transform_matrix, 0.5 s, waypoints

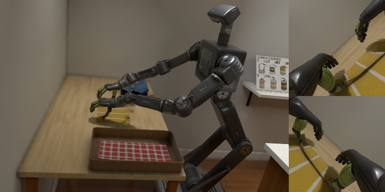R 666 -106 48, 39 12 -91, 87 28 41, 60, tips 16 9 124, 21 84 125, 4 85 125, -12 85 122, -28 87 109. L 692 62 39, 40 -12 -91, -87 27 -42, 60, tips 15 -9 124, 21 -84 125, 4 -85 126, -12 -85 122, -28 -87 109. Base. Camera 668 1410 722, -15 -91 -38, -98 11 13
right matrix: -0.306 0.868 0.392 0.666 0.952 0.281 0.122 -0.106 -0.005 0.411 -0.912 0.048; gripper: 0.060; thumb: 0.016 0.009 0.124; index: 0.021 0.084 0.125; middle: 0.004 0.085 0.125; ring: -0.012 0.085 0.122; little: -0.028 0.087 0.109
left matrix: -0.299 -0.866 0.401 0.692 -0.954 0.271 -0.125 0.062 -0.001 -0.420 -0.908 0.039; gripper: 0.060; thumb: 0.015 -0.009 0.124; index: 0.021 -0.084 0.125; middle: 0.004 -0.085 0.126; ring: -0.012 -0.085 0.122; little: -0.028 -0.087 0.109
base: 0.000 0.000 0.000

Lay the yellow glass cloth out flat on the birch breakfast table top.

right matrix: -0.307 0.867 0.392 0.656 0.952 0.282 0.123 -0.107 -0.004 0.411 -0.912 0.048; gripper: 0.061; thumb: 0.015 0.009 0.124; index: 0.021 0.085 0.125
left matrix: -0.299 -0.868 0.397 0.701 -0.954 0.272 -0.124 0.063 -0.001 -0.416 -0.910 0.038; gripper: 0.061; thumb: 0.015 -0.009 0.125; index: 0.021 -0.085 0.125; middle: 0.004 -0.084 0.126; ring: -0.012 -0.085 0.121
